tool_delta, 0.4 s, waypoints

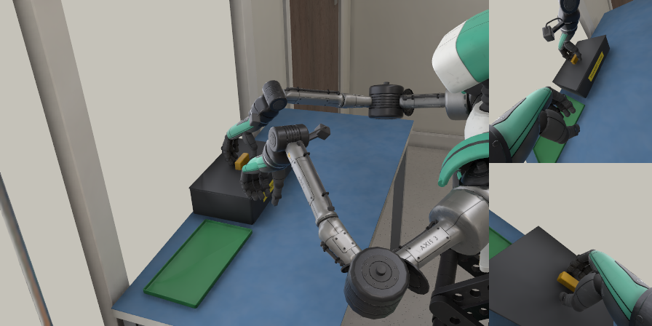R -69 747 1339, 0 100 -3, -93 1 37, 44, tips 15 18 124, 21 77 126, 4 76 125, -12 76 122, -28 78 110. L 3 689 1065, -1 100 0, 53 0 -85, 23, tips 15 -28 125, 21 -65 125, 4 -66 126, -12 -66 121, -28 -68 109. Base. Camera 849, -4 49 87, 100 8 0

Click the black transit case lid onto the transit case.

R499500491500500500501t500499500i500501500m500501500r500500500l500502500 L500500500500500500501t500501499i500500500m500499499r500500500l500500500
